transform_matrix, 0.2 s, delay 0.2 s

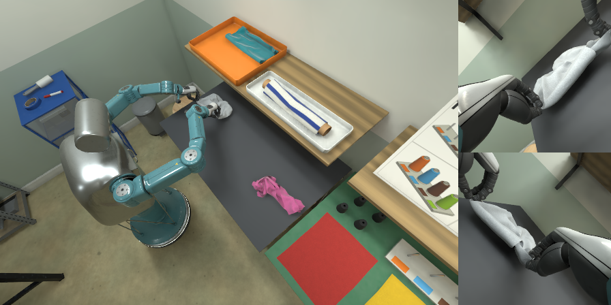R 695 1 81, 17 5 -98, 94 28 18, 0, tips 16 41 124, 21 55 126, 5 55 125. L 680 210 69, 13 0 -99, -99 0 -13, 0, tips 15 -44 122, 23 -55 124, 4 -53 123. Base. Camera 367 -798 1073, 21 47 -86, 79 -59 -13
right matrix: -0.280 0.945 0.170 0.695 0.960 0.276 0.046 0.001 -0.003 0.177 -0.984 0.081; gripper: 0.000; thumb: 0.016 0.041 0.124; index: 0.021 0.055 0.126; middle: 0.005 0.055 0.125
left matrix: 0.002 -0.991 0.134 0.680 -1.000 -0.002 0.001 0.210 0.000 -0.134 -0.991 0.069; gripper: 0.000; thumb: 0.015 -0.044 0.122; index: 0.023 -0.055 0.124; middle: 0.004 -0.053 0.123
base: 0.000 0.000 0.000

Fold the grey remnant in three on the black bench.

right matrix: -0.280 0.945 0.168 0.697 0.960 0.276 0.047 0.001 -0.002 0.175 -0.985 0.080; thumb: 0.019 0.067 0.111; index: 0.020 0.035 0.117; middle: 0.005 0.046 0.120
left matrix: 0.002 -0.991 0.132 0.682 -1.000 -0.001 0.001 0.209 -0.001 -0.132 -0.991 0.068; thumb: 0.019 -0.065 0.112; index: 0.020 -0.040 0.117; middle: 0.004 -0.047 0.121
base: 0.001 0.000 0.000
